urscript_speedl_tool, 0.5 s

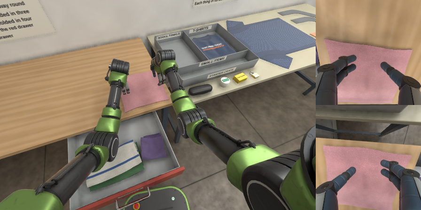R -2 682 674, -2 100 5, 50 6 -86, 57, tips 0 -38 145, 12 36 147, -12 36 147. L -201 681 602, -2 100 6, -36 -6 93, 56, tips 0 37 146, 12 -36 147, -12 -36 146. Base. Head -10 55. Camera 1552, 0 82 57, 100 0 0

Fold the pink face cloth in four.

speedl(in_tool([0.006, -0.021, 0.058, -0.08, -0.03, 0.03]), a=5) # right
rq_move(141) # right
set_thumb([0.000, 0.000, 0.000]) # right
set_index([0.000, 0.000, 0.000]) # right
set_middle([0.000, 0.000, 0.000]) # right
speedl(in_tool([0.001, 0.022, 0.059, 0.08, 0.02, 0.02]), a=5) # left
rq_move(142) # left
set_thumb([0.000, 0.000, 0.000]) # left
set_index([0.000, 0.000, 0.000]) # left
set_middle([0.000, 0.000, 0.000]) # left
set_base([0.000, 0.000, 0.000])
set_head([0.00, 0.00])
